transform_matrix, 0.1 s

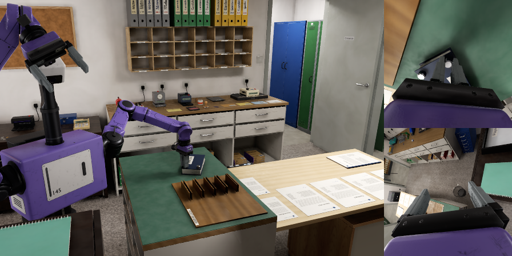R 419 -128 676, 73 13 -67, -19 -90 -38, 94. L 129 697 56, 0 0 -100, -98 19 0, 19. Base. Camera 1167 -564 782, -59 75 -30, 79 61 -1
right matrix: 0.658 -0.189 0.729 0.419 -0.405 -0.905 0.131 -0.128 0.635 -0.382 -0.672 0.676; gripper: 0.094
left matrix: -0.192 -0.981 -0.001 0.129 -0.981 0.192 -0.002 0.697 0.002 0.001 -1.000 0.056; gripper: 0.019
base: 0.000 0.000 0.000

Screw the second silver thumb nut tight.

right matrix: 0.658 -0.189 0.729 0.419 -0.406 -0.904 0.132 -0.128 0.634 -0.383 -0.672 0.676
left matrix: 0.016 -1.000 -0.001 0.129 -1.000 -0.016 -0.002 0.697 0.002 0.001 -1.000 0.056; gripper: 0.030
